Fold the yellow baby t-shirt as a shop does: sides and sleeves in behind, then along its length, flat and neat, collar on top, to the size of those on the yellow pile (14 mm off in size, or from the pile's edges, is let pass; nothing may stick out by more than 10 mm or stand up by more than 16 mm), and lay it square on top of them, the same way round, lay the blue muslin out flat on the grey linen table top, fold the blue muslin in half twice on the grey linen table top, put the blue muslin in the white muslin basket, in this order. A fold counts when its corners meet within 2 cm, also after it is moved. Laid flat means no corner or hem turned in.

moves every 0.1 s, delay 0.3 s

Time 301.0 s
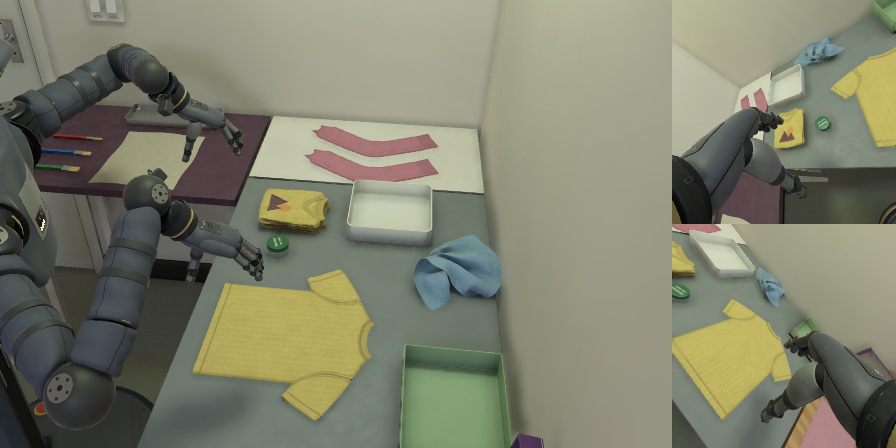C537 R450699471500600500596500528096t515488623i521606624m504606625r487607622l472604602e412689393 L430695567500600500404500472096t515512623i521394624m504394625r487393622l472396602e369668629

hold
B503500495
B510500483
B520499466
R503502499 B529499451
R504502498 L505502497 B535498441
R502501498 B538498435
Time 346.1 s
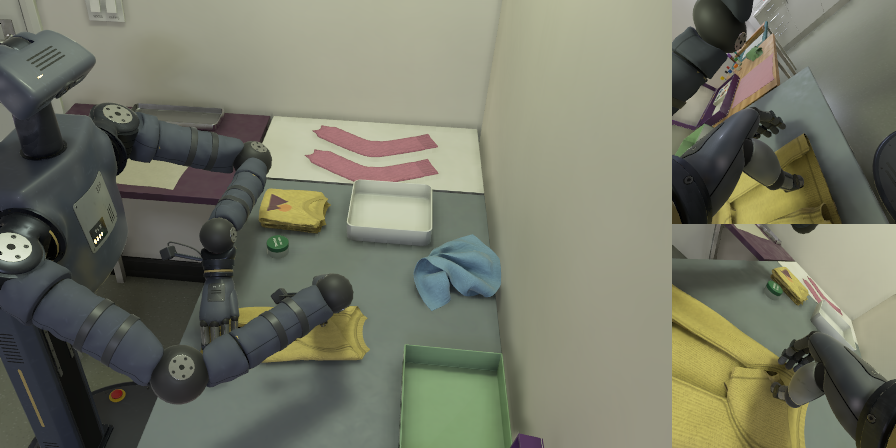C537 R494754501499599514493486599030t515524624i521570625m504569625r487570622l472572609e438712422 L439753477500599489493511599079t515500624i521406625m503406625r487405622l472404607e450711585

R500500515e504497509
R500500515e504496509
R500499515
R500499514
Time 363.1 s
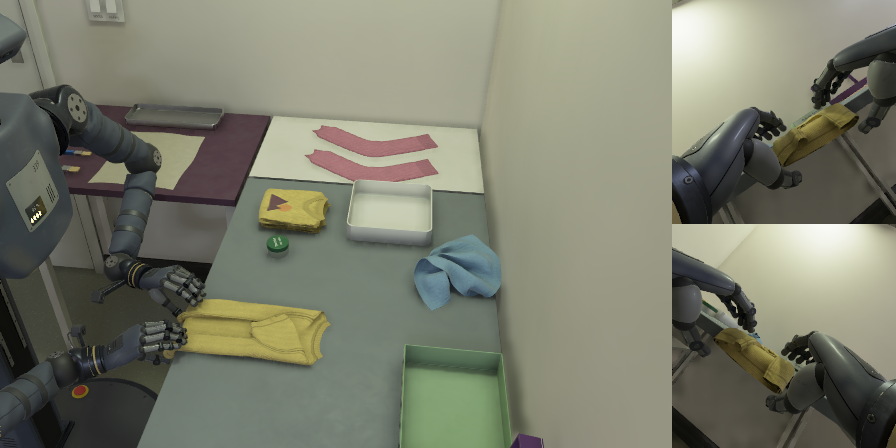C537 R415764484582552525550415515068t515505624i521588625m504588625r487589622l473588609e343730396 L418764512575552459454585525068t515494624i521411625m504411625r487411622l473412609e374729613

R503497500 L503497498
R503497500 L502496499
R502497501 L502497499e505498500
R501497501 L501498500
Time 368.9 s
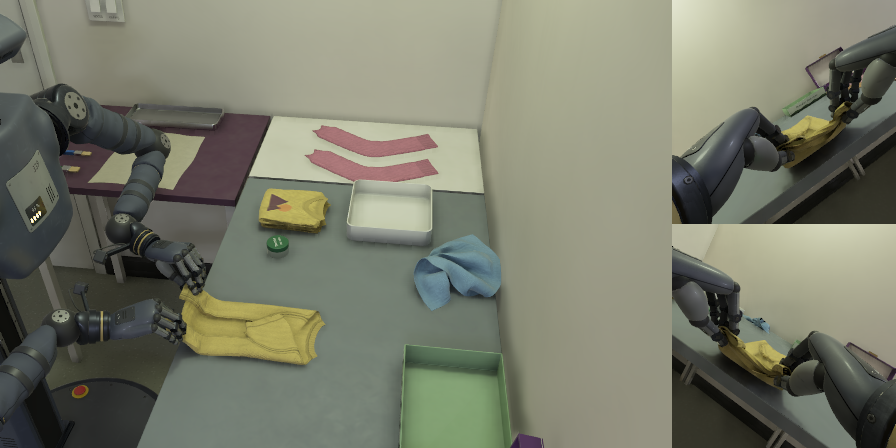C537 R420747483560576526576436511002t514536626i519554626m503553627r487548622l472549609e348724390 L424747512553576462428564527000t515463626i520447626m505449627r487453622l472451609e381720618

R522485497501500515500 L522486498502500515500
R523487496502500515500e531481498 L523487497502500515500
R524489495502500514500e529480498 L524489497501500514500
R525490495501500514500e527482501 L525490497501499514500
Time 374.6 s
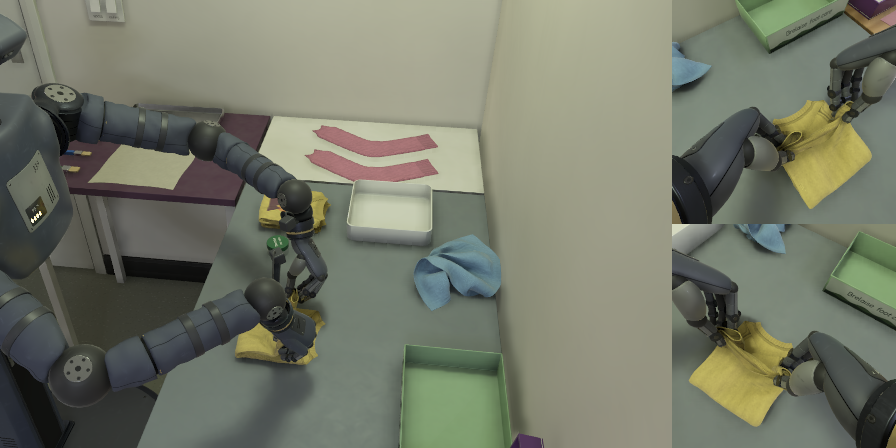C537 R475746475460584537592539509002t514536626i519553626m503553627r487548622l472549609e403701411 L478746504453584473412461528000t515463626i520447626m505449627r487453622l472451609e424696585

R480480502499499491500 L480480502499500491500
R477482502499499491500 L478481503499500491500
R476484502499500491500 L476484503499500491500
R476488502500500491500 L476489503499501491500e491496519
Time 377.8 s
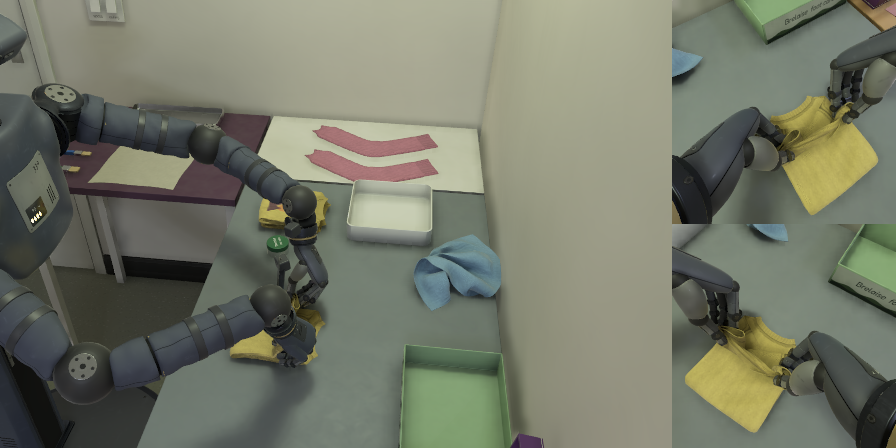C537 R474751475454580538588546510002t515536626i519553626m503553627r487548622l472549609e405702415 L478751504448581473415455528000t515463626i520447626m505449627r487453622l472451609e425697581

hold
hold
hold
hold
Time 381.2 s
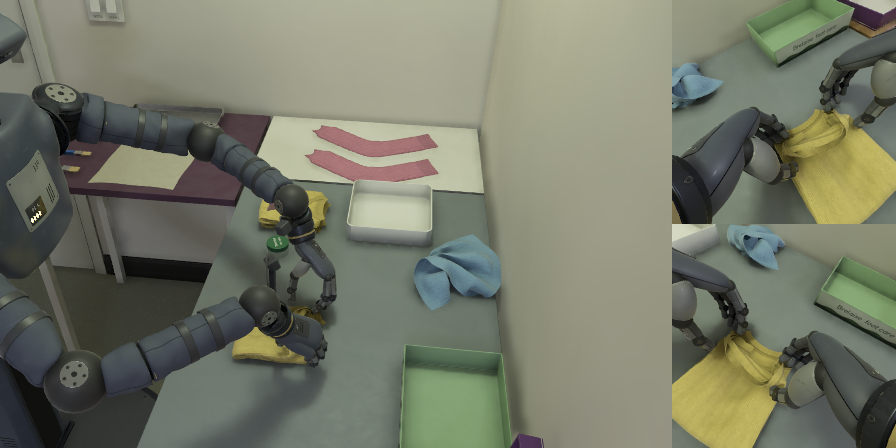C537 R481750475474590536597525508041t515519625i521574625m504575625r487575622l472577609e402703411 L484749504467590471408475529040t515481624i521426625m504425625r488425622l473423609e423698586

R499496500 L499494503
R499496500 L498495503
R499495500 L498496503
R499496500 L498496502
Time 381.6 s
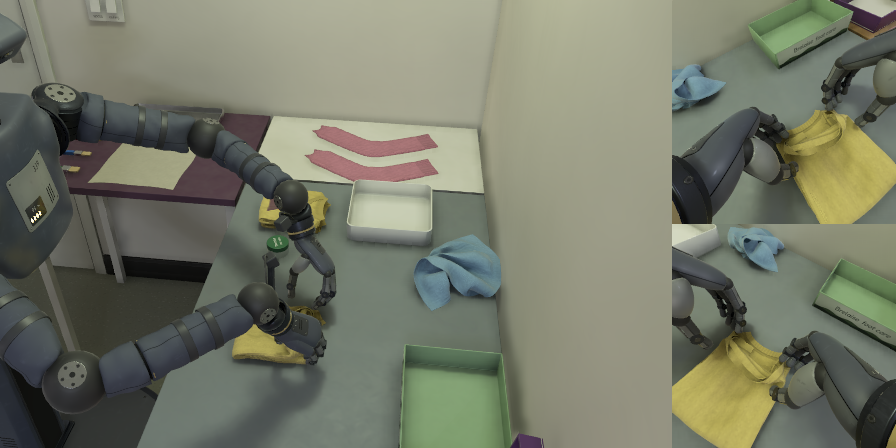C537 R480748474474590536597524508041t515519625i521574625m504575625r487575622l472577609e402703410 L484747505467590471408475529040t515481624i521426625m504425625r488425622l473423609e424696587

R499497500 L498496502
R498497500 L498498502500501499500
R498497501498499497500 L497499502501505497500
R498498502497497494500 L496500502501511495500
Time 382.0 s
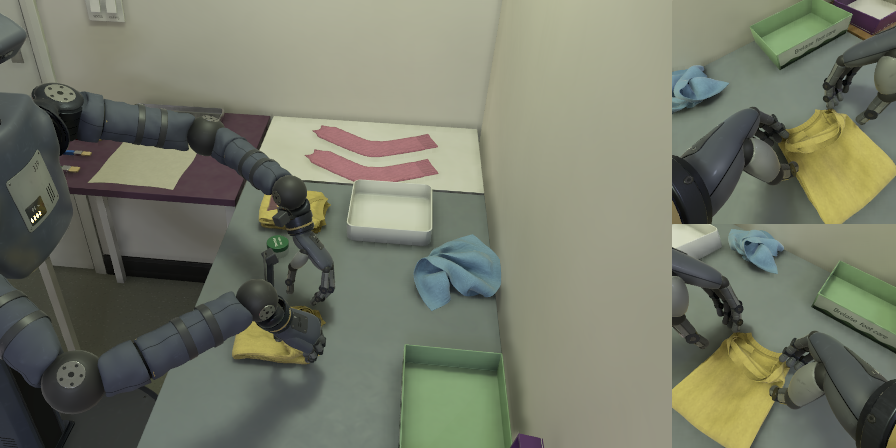C537 R480746474474590536597525508041t515519625i521574625m504575625r487575622l472577609e402702410 L483745506467590471408475529040t515481624i521426625m504425625r488425622l473423609e423696588

R497498502496497492500 L496500501501514494500
R497499502496497492500 L495500501501515494500
R497499504496496492500 L493500501501515493500
R497498505496496492500 L492500501502515493500
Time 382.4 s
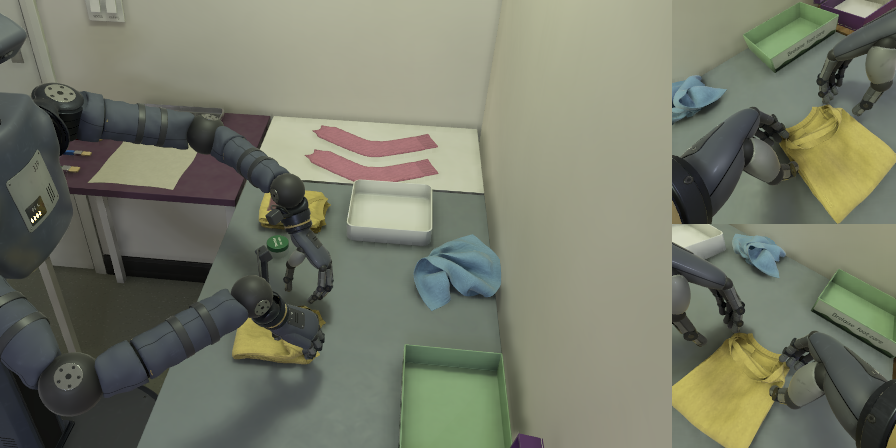C537 R480745475479592533598519510041t515519625i521574625m504575625r487575622l472577609e401702409 L482745508469592475410480539040t515481624i521426625m504425625r488425622l473423609e423695590

R496498505496497492500 L492500501502515493500
R496499505496497492500 L492500502501515494500
R496499505496496492500 L491501501501515494500
R497499506496496492500e498499496 L491501501501515493500e498498506
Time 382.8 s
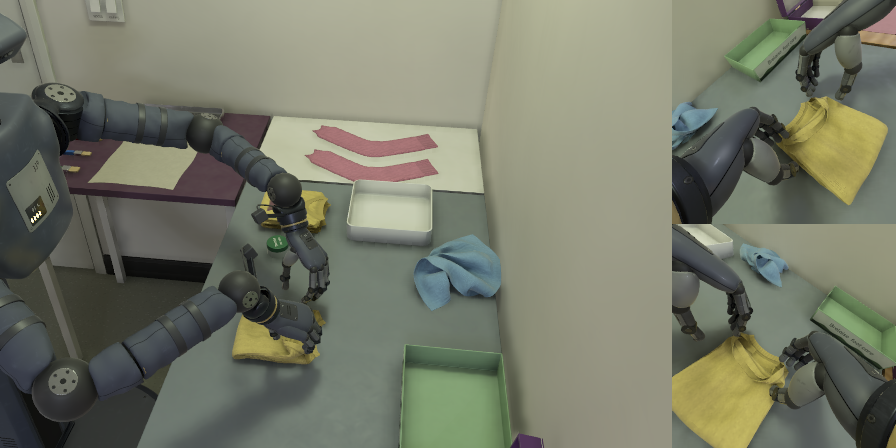C537 R479744476489596526599507514041t515519625i521574625m504575625r487575622l472577609e399702407 L479745508474595485420488559040t515481624i521426625m504425625r488425622l473423609e422696592

R497499506496497492500 L490501502501515493500
R496499505496497492500 L491501502501515494500
R496500506496497492500 L490502501501515494500
R496500505496497492500 L490502501501515493500
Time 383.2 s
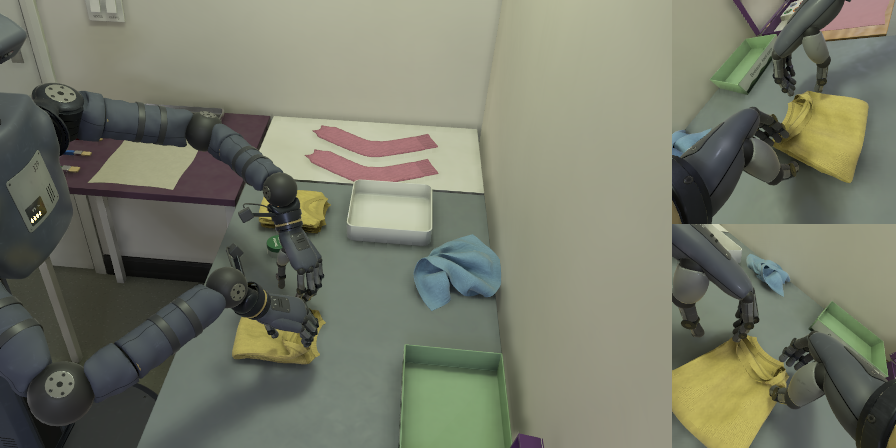C537 R478744478500598520598496519041t515519625i521574625m504575625r487575622l472577609e398703405 L476746509481598492435494576040t515481624i521426625m504425625r488425622l473423609e421696594

R496499505496496492500 L491502501501515493500
R497499505496496492500 L492502501502515494500
R497500505496497492500 L492501501502515494500
R497501504496497492500 L492502500501514494500
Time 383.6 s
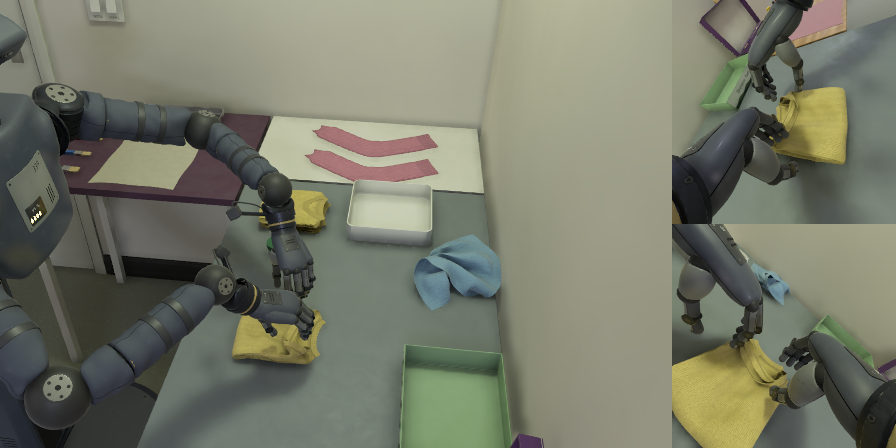C537 R476744480512598514596485525041t515519625i521574625m504575625r487575622l472577609e397704404 L472747510490599497454498589040t515481624i521426625m504425625r488425622l473423609e419696597

R497500503498499493500 L493502500500511496500
R497500502499501495500 L494502500500509498500
R497501502500502497500 L494503500500507499500
R497502503501502497500 L494504499500506500500
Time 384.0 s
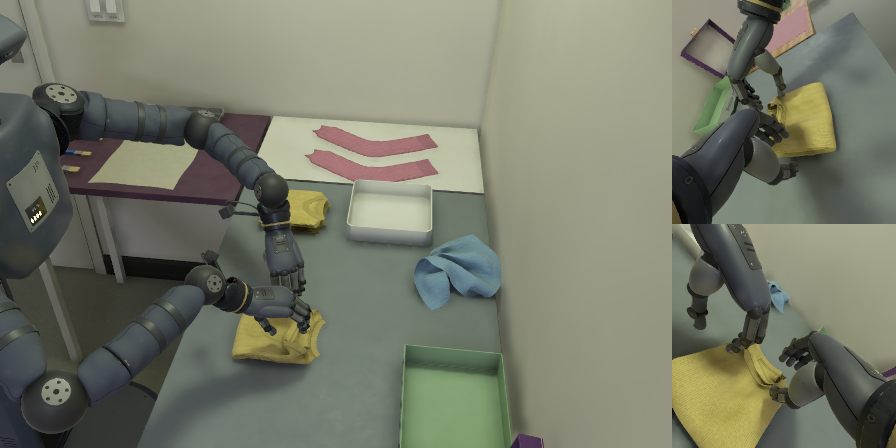C537 R475744482524597509592475530041t515519625i521574625m504575625r487575622l472577609e395706404 L469748510499600500474500597040t515481624i521426625m504425625r488425622l473423609e419697598

R498502503501502497500 L494504499500506500500
R497503503501502497500 L494504499500506500500
R497503502501502497500 L494505498500506501500
R497503502501502497500 L494505498500506500500
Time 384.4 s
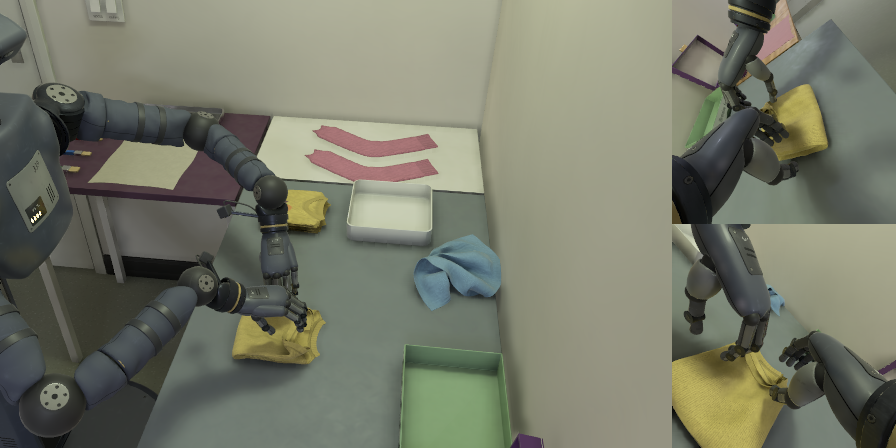C537 R474745483529595509591470527041t515519625i521574625m504575625r487575622l472577609e393709404 L466749510501600500485500599040t515481624i521426625m504425625r488425622l473423609e418698598

R498503502501502497500 L495505498500506500500
R498504501500503497500 L495505498500506500500
R498504501500503497500 L496505498500506500500
R499503501501502497500 L497505499501505500500
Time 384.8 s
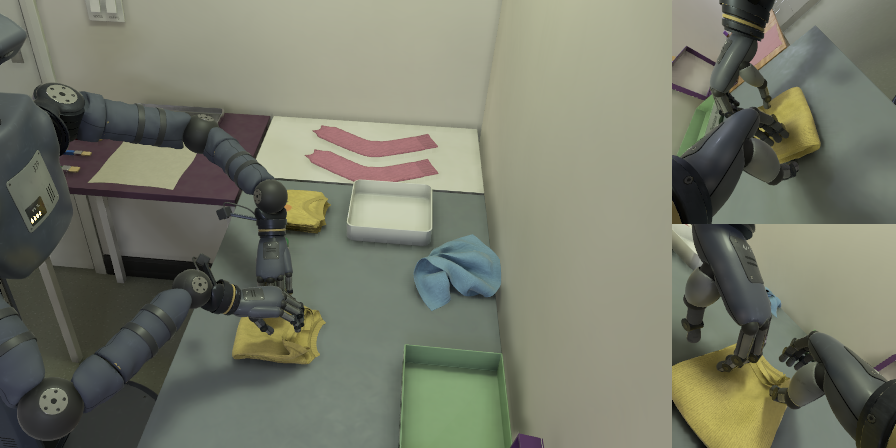C537 R474746484534594509591465524041t515519625i521574625m504575625r487575622l472577609e391712405 L464751509501600500494500600040t515481624i521426625m504425625r488425622l473423609e418699597

R499503501501502498500 L498504499500505500500e502499497
R499503501501502498500 L499504499500506500500
R499503501 L500504500
R499503500 L500504500
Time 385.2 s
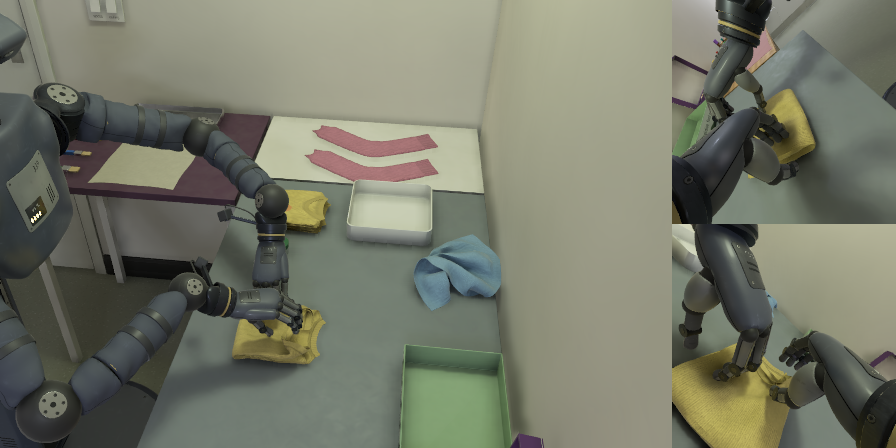C537 R473747484538592509590461520041t515519625i521574625m504575625r487575622l472577609e390716406 L462753509500600500503500600040t515481624i521426625m504425625r488425622l473423609e418700595

R500503500 L499503500
R500503500 L499503500
R500502500 L500503501
R501502499 L500503501
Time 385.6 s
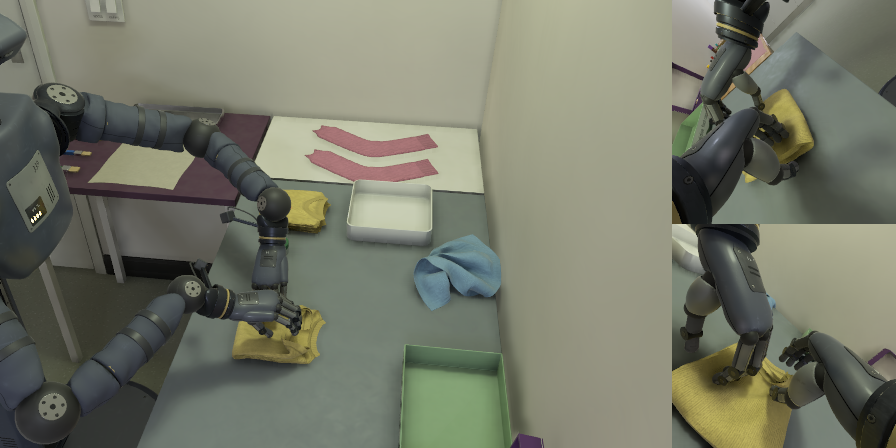C537 R473749485539592509590460519041t515519625i521574625m504575625r487575622l472577609e388717407 L462755508500600500507500600040t515481624i521426625m504425625r488425622l473423609e419700594

R501502500 L500502500
R500502500 L500502500
R500502500 L500503500m500501500
R500502500
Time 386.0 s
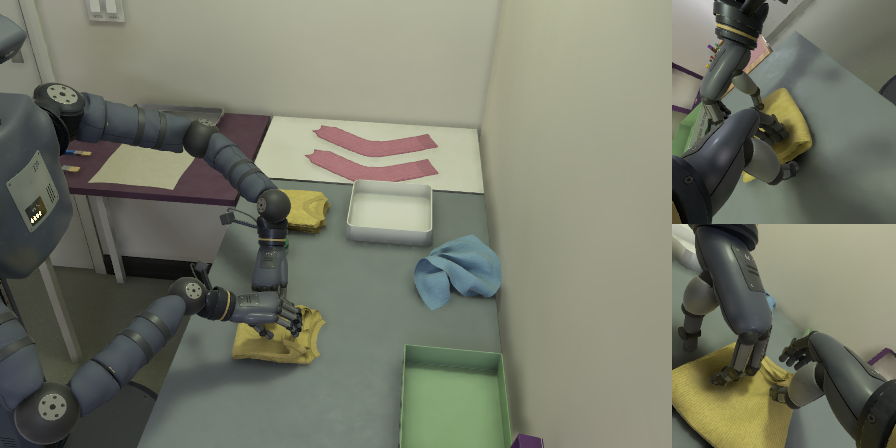C537 R473750485539592509590460519041t515519625i521574625m504575625r487575622l472577609e388718407 L462756509501600500507500600040t515481624i521426625m504425625r488425622l473423609e419701594

R500502500 L500502500m500501501
hold
R501501500 L500503501
R501501500
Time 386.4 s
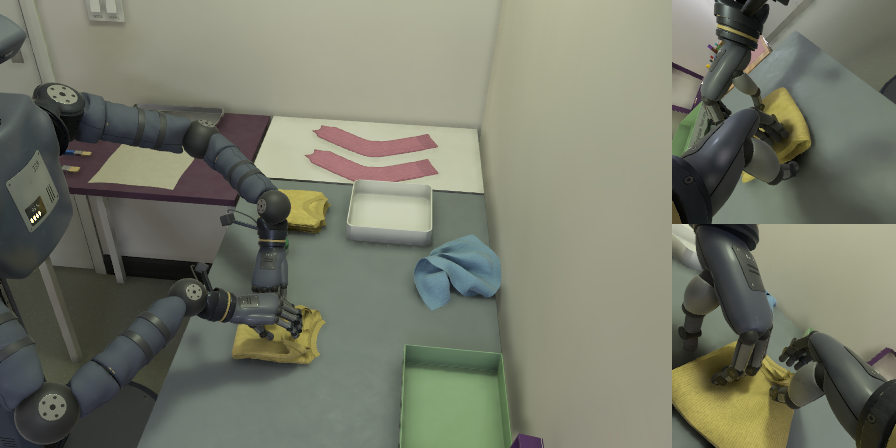C537 R473751485539592509590460519041t515519625i521574625m504575625r487575622l472577609e388718407 L462757508501600500507500600040t515481624i521426625m504426625r488425622l473423609e418701594

Lm500499500
R500501500
hold
hold
hold
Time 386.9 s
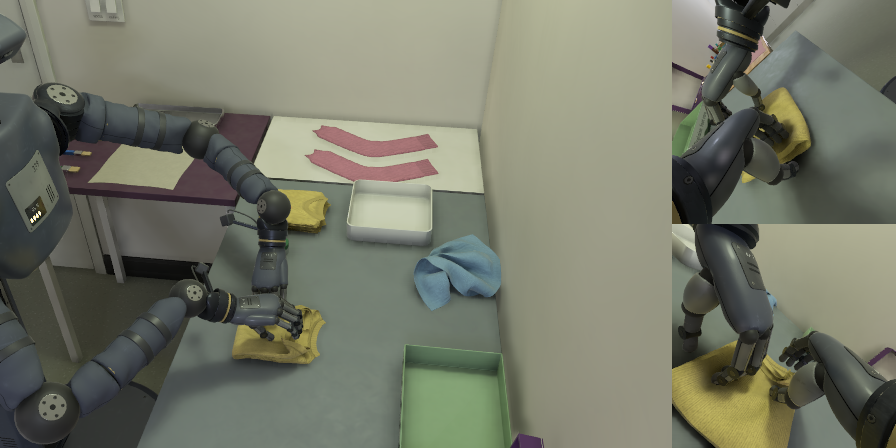C537 R473751485539592509590460519041t515519625i521574625m504575625r487575622l472577609e388718408 L462757508501600500507500600040t515481624i521426625m504426625r488425622l473423609e418702594

R502500500500499499500
R503500500500498499500
R504500500500496500500e504492495
R506500500500494500500e505490494
R508500500500492500500 Li501500500
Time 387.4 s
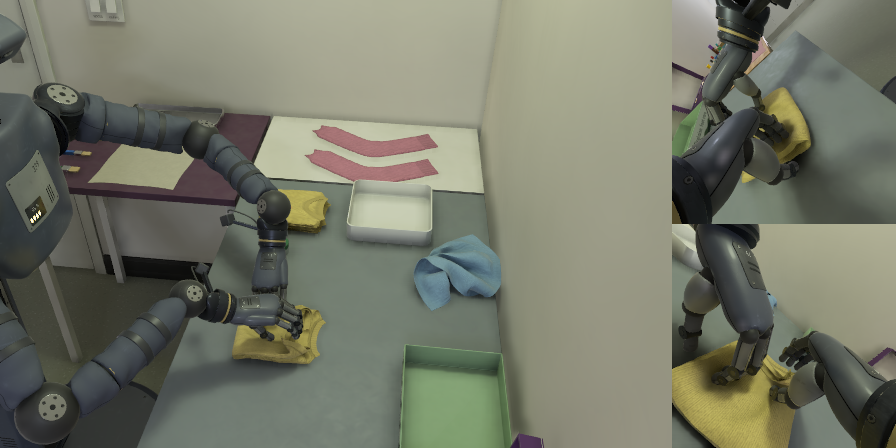C537 R474751485540591509589459519041t515519625i521574625m504575625r487575622l472577609e388718408 L462757508501600500507500600040t515481624i521426625m504426625r488425622l473423609e418702594

R509501500500490500500 Lm501499500
R510501499499488500500
R511501500500487500500
R512500500500488500500
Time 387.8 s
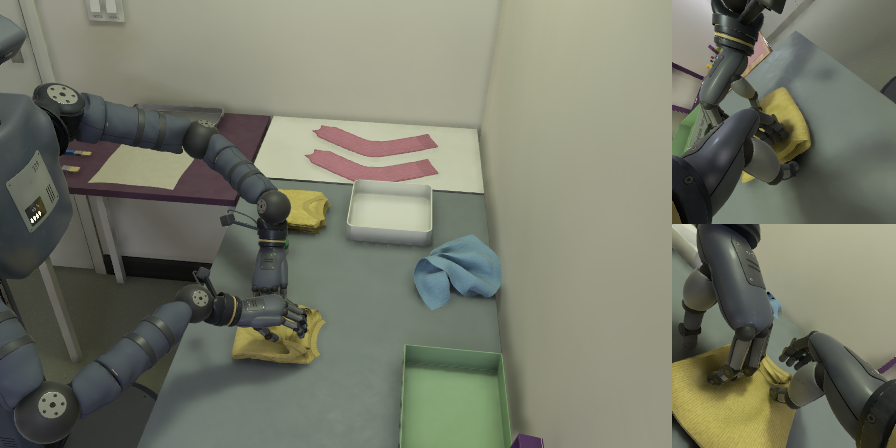C537 R476751485539591512587459527041t515519625i521574625m504575625r487575622l472577609e390715406 L462757508501600500507500600040t515481624i521426625m504426625r488425622l473423609e418702594

R511500500500488500500 Li500499500m500499501
R511500500500487500500 Li499499500
R512500499500487500500 Lm499499501
R512500500500487501500
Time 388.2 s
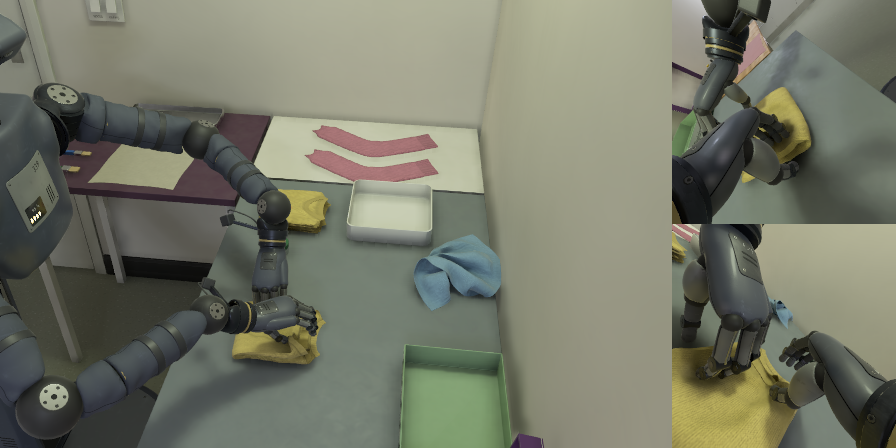C537 R481752485536591519581459543041t515519625i521574625m504575625r487575622l472577609e393708403 L462757508501600500507500600040t515481624i522426625m505426625r488425622l473423609e418702594

R511501501501487501500 L500503500
R511503503501489501500
R514501498499492501500 Li500500501
R515500495499493501500
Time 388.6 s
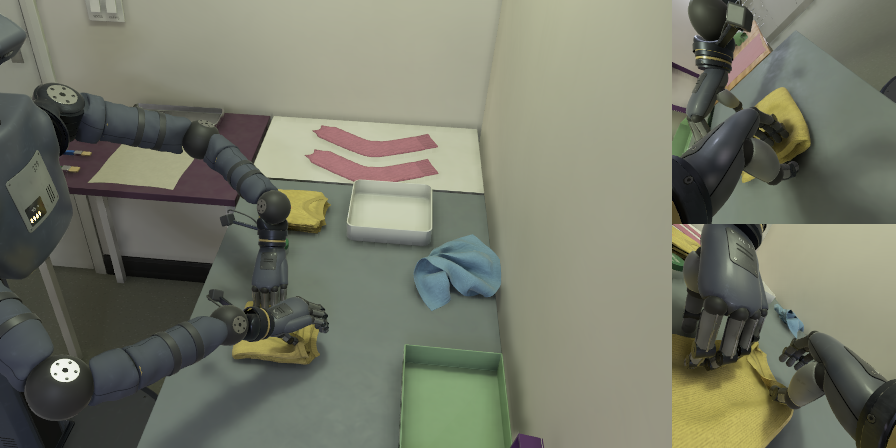C537 R485752486532591525570460559041t515519625i521574625m504575625r487575622l472577609e401694403 L462757508501600500507500600040t515481624i521425625m504425625r488425622l473423609e418702594

R515499494498493501500
R512500496498492501500m500499500
R510500498498492502500
R507499499498495503500e505496517
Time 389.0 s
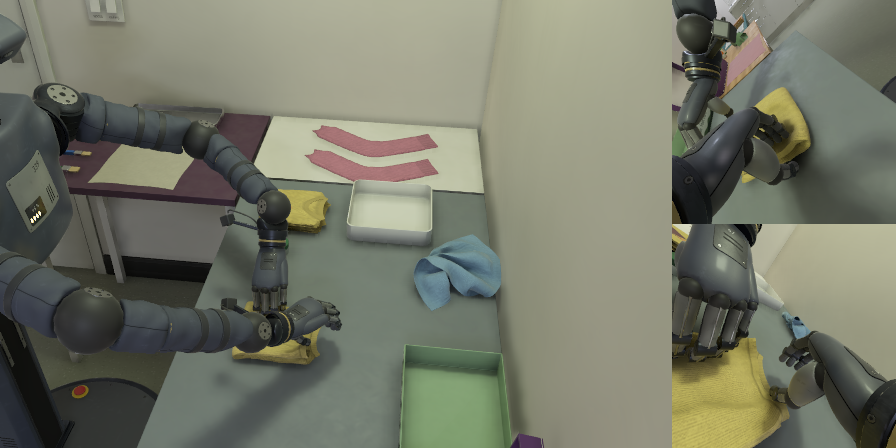C537 R491752485527592530561460568041t515519625i521574625m504575625r487575622l472577609e413671416 L462757508501600500507500600040t515481624i521426626m504426625r488425622l473423609e418702594

R505495499497499502500 Li500499499
R504493498497501502500
R503491498497500502500
R502492499
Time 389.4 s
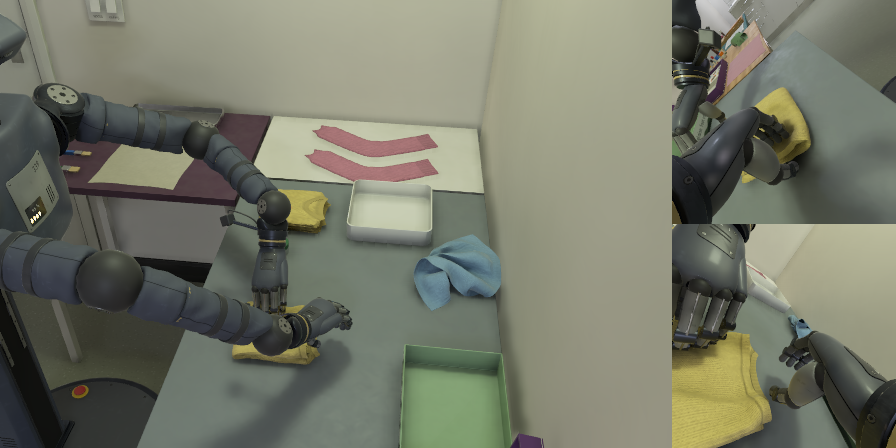C537 R496751484522593530555463575040t515519625i521574625m504574625r487575622l472577609e418666427 L462757508501600500507500600040t515481624i521426626m504426625r488425622l473423609e418702594

R502492499499500501500 Lm500499500
R501495499499500501500
R500497499 Li501500501
R500498500
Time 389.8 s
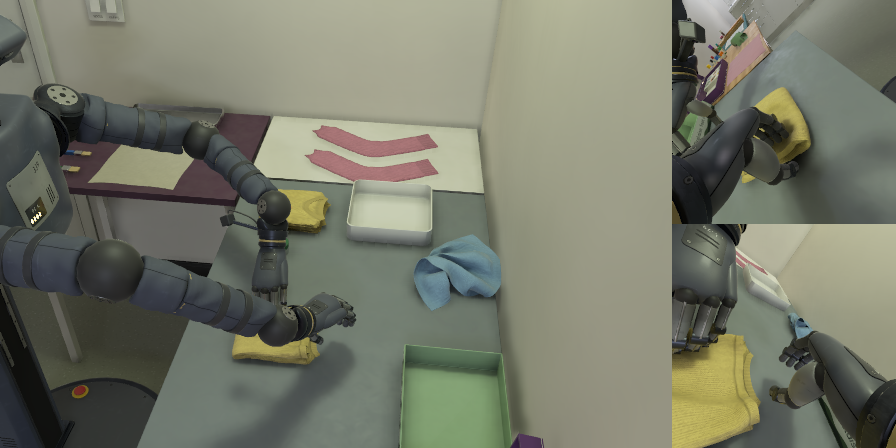C537 R497748483520595526556467576040t515519625i521574625m504574625r487575622l472577609e418662429 L462757508501600500507500600040t515481624i521426625m504426625r488425622l473423609e418702594

hold
hold
Li500499500
hold
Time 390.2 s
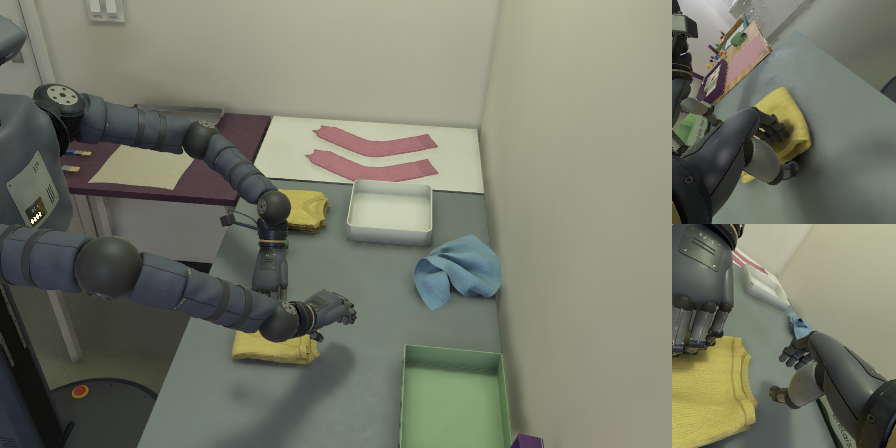C537 R497746483519595525556469577040t515519625i521574625m504574625r487575622l472577609e418661429 L462757508501600500507500600040t515481624i521426625m504426625r488425622l473423609e418702594

L498502502
L497502504m500499501
L495502505
L493501506
L491502508
L489502510
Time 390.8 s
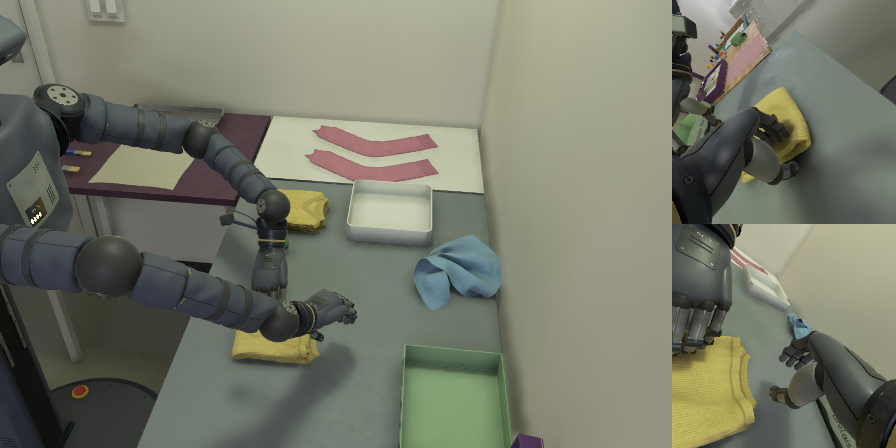C537 R497746483519595525556469577040t515519625i521574625m504574625r487575622l472577609e418661429 L462757509501600500507500600041t515481624i521425626m504425625r488425622l473423609e418702595

L487502512i500501500
L486502514
L485502514
L485501514
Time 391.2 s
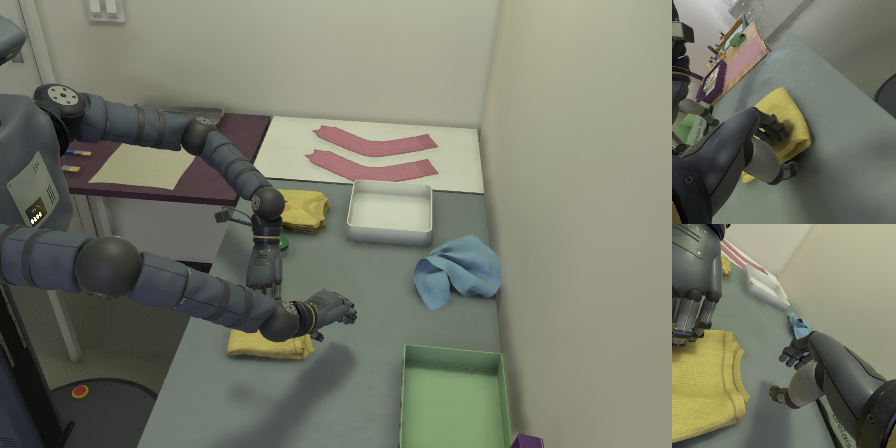C537 R497746483519595525556469577040t515519625i521574625m504574625r487575622l472577609e418661429 L458757512501600500507500600041t515481624i521425626m504425626r488425622l473423609e416702599

L485501514
L485502513
L485502513m501501500
L485501514i500501500
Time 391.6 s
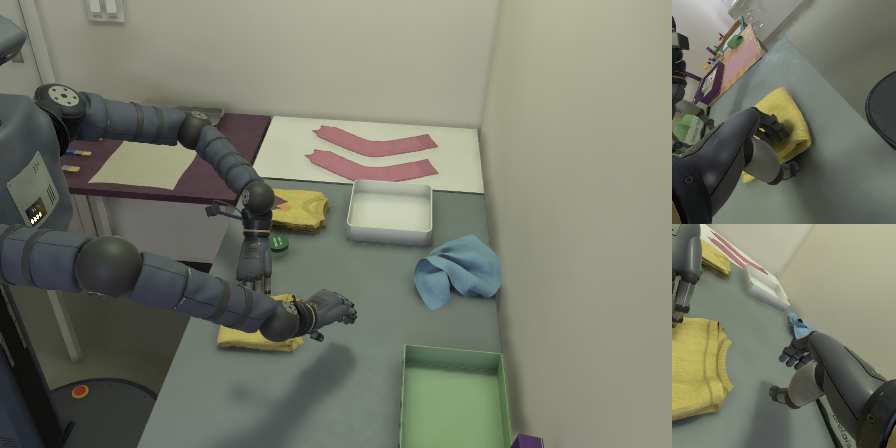C537 R497746483519595525556469577040t515519625i521574625m504574625r487575622l472577609e418661429 L452757518501600500507500600041t515481624i521425626m504425626r488425622l473423609e412701606

L485501514
L485502514
L486502514
L486501513m499500500
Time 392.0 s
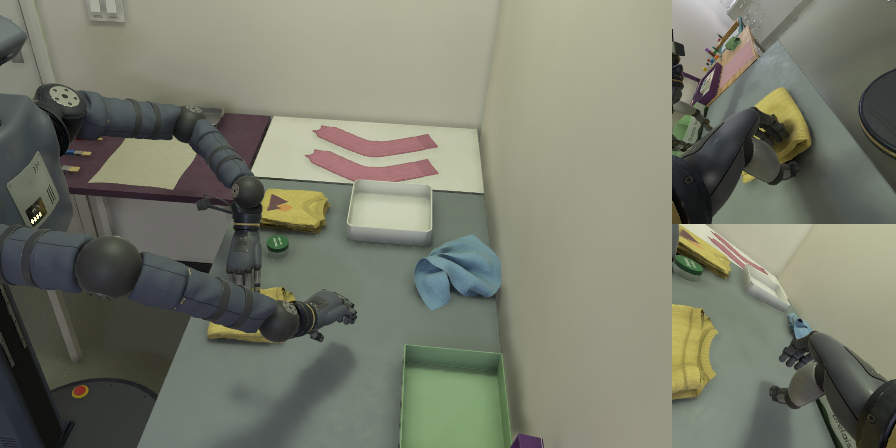C537 R497746483519595525556469577040t515519625i521574625m504574625r487575622l472577609e418661429 L446757523501600500507500600040t515481624i521425626m505426626r488425622l473423609e407701613

L485501513
L485502514i499501499
L485501514
L485501514
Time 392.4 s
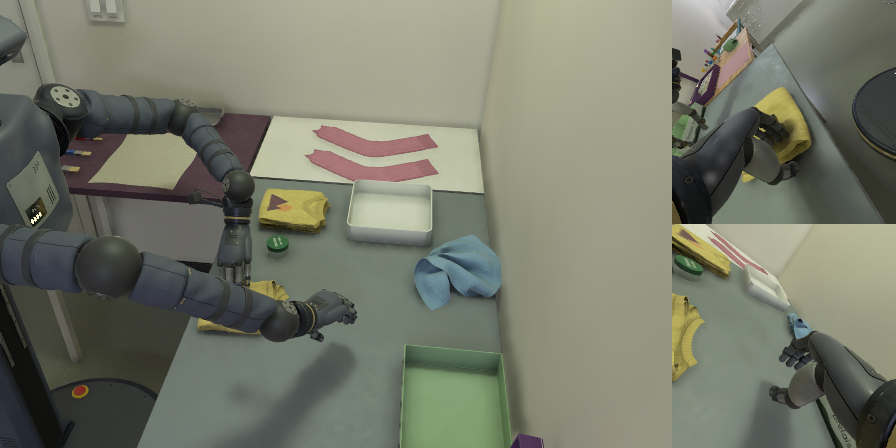C537 R497746483519595525556469577040t515519625i521574625m504574625r487575622l472577609e418661429 L440757529501600500507500600040t515481624i521426626m504426625r488425622l473423609e402699619

L486501513
L486501513i501500501m500499500
L487501512
L488501511
